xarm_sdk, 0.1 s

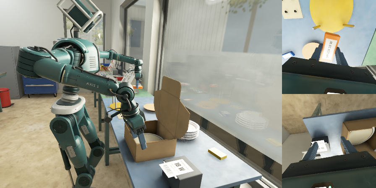R 385 -518 178, 29 10 -95, -33 94 0, 75. L 439 366 194, -1 0 -100, 4 100 0, 42. Base. Camera 319 -1100 527, 10 96 -26, 99 -9 6
right.set_servo_cartesian([385.2, -518.4, 177.6, -179.7, 17.9, -160.4])
right.set_gripper_position(576)
left.set_servo_cartesian([439.0, 366.1, 194.3, 180.0, -0.7, 177.6])
left.set_gripper_position(321)
base.move(0.0, 0.0, 0.0)

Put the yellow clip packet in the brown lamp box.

right.set_servo_cartesian([385.2, -518.8, 177.3, -179.8, 17.9, -160.4])
left.set_servo_cartesian([438.9, 365.7, 194.8, 179.9, -0.7, 177.6])
left.set_gripper_position(287)
base.move(-2.8, -15.7, 1.4)
